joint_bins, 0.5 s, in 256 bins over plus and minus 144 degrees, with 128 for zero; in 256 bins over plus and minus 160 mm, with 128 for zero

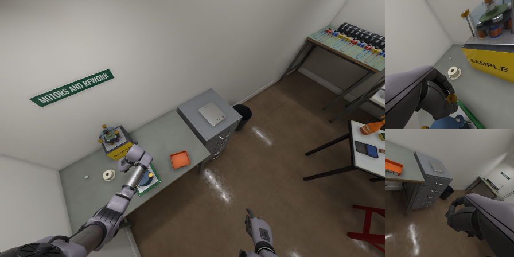R joints -44 -8 134 -1 -53 -7, 231 -251 246, 0 0 -100, 100 0 0, 0, tips 32 78 94, 26 110 121, 5 41 64, -11 37 59, -27 36 54. L joints 0 14 74 -17 -94 123, 318 481 135, 0 -1 -100, 56 -83 0, 17, tips 15 -31 124, 22 -63 125, 5 -62 125, -12 -43 56, -28 -40 51. Torso joints 702. Base. Camera 223 21 1019, 47 15 -87, 31 -95 0

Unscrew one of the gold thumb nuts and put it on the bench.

128 128 128 128 128 128 0 128 128 128 128 128 128 128 128 128 128 128 128 128 128 128 116 136 127 129 166 98 5 128 128 128 128 128 128 128 128 128 128 128 128 128 128 128 128 128 128 128
